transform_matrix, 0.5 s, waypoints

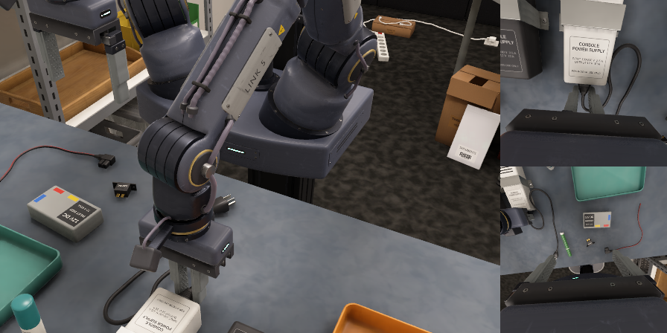R 446 -12 247, 0 0 -100, 0 -100 0, 110. L 528 202 28, 1 0 -100, 5 -100 0, 18. Camera 883 498 584, -69 -40 -61, -50 86 1
right matrix: 1.000 0.000 -0.002 0.446 0.000 -1.000 -0.001 -0.012 -0.002 0.001 -1.000 0.247; gripper: 0.110
left matrix: 0.998 0.054 0.014 0.528 0.054 -0.999 0.002 0.202 0.014 -0.002 -1.000 0.028; gripper: 0.018

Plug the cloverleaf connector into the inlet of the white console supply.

right matrix: 1.000 -0.001 -0.001 0.446 -0.001 -1.000 -0.001 -0.011 -0.001 0.001 -1.000 0.247
left matrix: 0.999 0.051 0.005 0.528 0.051 -0.999 0.004 0.203 0.005 -0.004 -1.000 0.030; gripper: 0.028
